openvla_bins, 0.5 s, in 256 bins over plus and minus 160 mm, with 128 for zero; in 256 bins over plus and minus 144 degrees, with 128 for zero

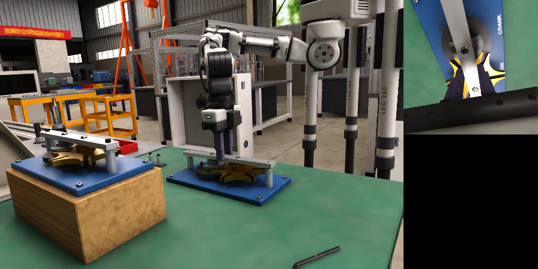R 59 51 744, 8 98 20, 63 -21 75, 25. Base. Camera 1091, -7 -97 -22

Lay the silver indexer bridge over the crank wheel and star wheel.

128 130 129 128 128 128 94 128 128 128
